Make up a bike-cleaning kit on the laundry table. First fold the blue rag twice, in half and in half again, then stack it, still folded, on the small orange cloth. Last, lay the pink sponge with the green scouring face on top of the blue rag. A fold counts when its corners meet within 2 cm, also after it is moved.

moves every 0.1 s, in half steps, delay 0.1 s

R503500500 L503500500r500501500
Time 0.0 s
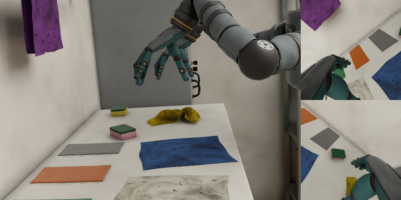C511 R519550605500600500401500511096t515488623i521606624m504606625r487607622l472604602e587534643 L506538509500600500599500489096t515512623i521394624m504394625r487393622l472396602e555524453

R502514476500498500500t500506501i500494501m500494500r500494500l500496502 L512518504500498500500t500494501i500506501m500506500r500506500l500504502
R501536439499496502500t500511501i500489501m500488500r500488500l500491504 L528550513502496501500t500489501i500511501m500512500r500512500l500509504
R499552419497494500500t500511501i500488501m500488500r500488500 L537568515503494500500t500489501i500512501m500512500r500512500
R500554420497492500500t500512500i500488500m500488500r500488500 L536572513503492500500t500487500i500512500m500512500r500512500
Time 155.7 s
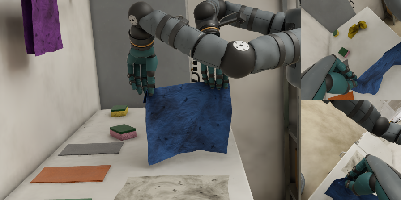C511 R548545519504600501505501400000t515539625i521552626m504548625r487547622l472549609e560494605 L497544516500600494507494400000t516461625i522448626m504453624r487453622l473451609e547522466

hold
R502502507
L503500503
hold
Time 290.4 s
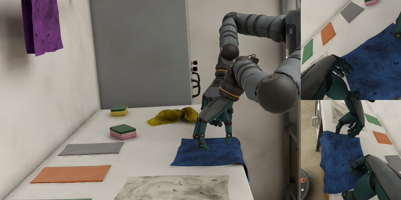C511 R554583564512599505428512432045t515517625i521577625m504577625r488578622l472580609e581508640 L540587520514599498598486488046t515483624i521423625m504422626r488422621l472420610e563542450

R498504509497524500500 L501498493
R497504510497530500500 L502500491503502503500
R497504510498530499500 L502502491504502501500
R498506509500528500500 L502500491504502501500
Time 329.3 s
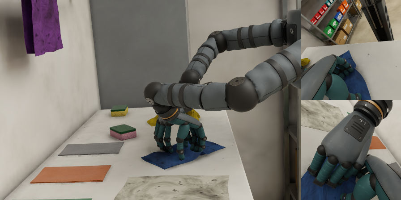C511 R513597547504600494422499438051t515509625i521573625m504577625r488574622l472574609e561524619 L524597531501600501422502438051t515491624i521424625m504425625r488426622l473410609e550546476

R505518504t500506500i500495500m500496501r500495500l500495500 Lt500494500i500505500m500505500r500506500
Ri500495500m500496501r500495500l500495500 L504514498500500497500t500494500i500505500m500505500r500506500
Rt500506500i500495500m500496501r500495500l500495500 Li500505500m500505500r500506500
Rt500507500i500495500m500496501r500495500l500495500 Lt501494500i500505500m500505500r500506500
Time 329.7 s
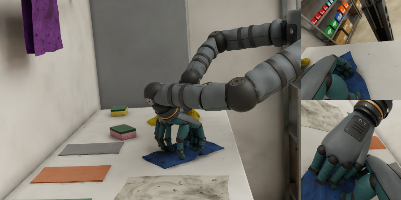C511 R513597547504600493422499438044t515510625i521567625m504572625r488568622l472568609e561524619 L524597531501600501422502438044t514489624i521429625m504430625r488434622l473410609e550546476

Rt500507500i500495500m500496501r500495500l501495500 L504512498t501494500i500505500m500505500r500506500
Rt500508500i500495500m500496501r500495500l501495500 Lt501494500i500505500m500505500r500506500
Rt499508500i500495500m500496501r500495500l500495500 Lt501494500i500504500m500505500r500506499
Rt499508500i500494500m500496501r500495500l500495500 Lt501494500i500504500m500505500r500506499
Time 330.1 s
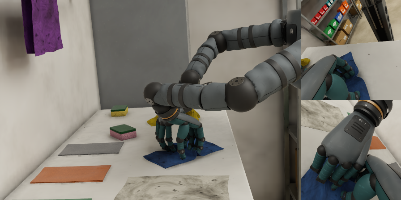C511 R513597547504600493422499438035t516514625i521562626m504567625r488562622l473562609e561524619 L524597531501600502422502438036t514486624i521435625m504435625r488440622l473410609e550546476

Rt499508500i500494500m500496501r500495500l500495500 L503514497t501494500i500504500m500505500r500506499
Rt499508500i500494500m500496501r500495500l500495500 Lt501494500i500504500m500505500r500505500
Rt499508499i500493499m500495500r500495500l500495500 Lt501494500i500504500m500505500r500505500
Rt499509499i500492499m500495500r500495500l500495500 L504512498t501494500i500504500m500505500r500505500
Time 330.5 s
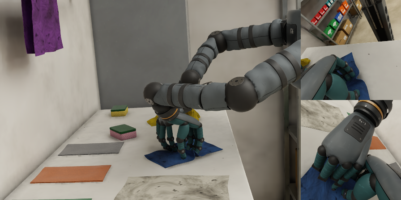C511 R513597547504600493422499438024t516520625i521556626m504562625r488556622l472556609e561524619 L524597531501600502421502438027t514482624i521439625m504440625r488446622l472410609e550546476

Rt499509500i500493499m500495500r500495500l500495500 Lt501494500i500504500m500505500r500506500
Rt499502500i500493499m500496500r500495500l500495500 Lt501494500i500504500m500505500r500506500
Ri500499499m500496500r500495500 Lt501498500i500504500m500506500
Rm500496501r500496500 L504514495i500505500m500506500
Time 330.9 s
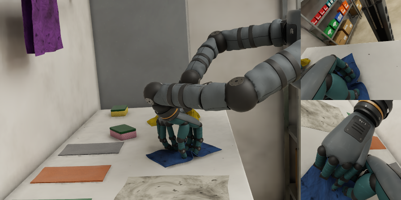C511 R513597547504600493422499438014t516524624i521550626m504556625r488550622l472550609e561524619 L524597531501600502421502438022t514481624i521443625m504446626r487450623l472410609e550546476

Rm500496501 Li500505500m500506500
R505520504m500496501 L502514494i501505500m500501499
Rt500513498i499495499m500500499r500501500l500501500 Li501505500
R506520505t502530491i499486494m500496497r500500499l501500500 Li500505499r500502499
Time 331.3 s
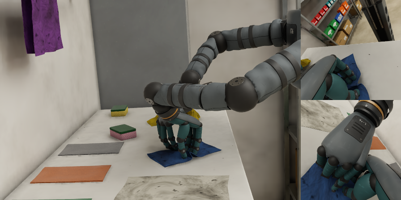C511 R513597547504600493422499438012t516525624i521551625m505551624r488547622l472549609e561525619 L524597531502600502421503438018t514482624i521448626m504449625r487451623l472410609e550546476

Rt504544481i498478489m500492495 Lt501487498i499505498m501503499
Rt504542479i497477487m500490495r500499500l500499500 Lt503470493i498513494m501508497l500501500
Ri495476488 Lt505456483i498519489m501512494l500502501
Rt504538480i496475487m501491497 Lt505457481i499520489m501511494r502508496l500502501
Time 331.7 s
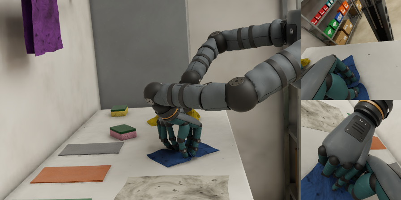C511 R513597546504600493422498438000t516534623i521550625m503549622r488547622l472549609e561525619 L524597531501600502421502438003t516471623i519453624m504453624r487451622l472411609e550546476

Rt505538480i497474487 Lt504462482i499521489m501511495l500503501
Rt505540479i496474486m502490496 Lt504463482m502512495l501502500
Rm501489496 Lt504462482i498522488l501500500
Rt505541478m501489495 Lt504461481i497523487m501512494
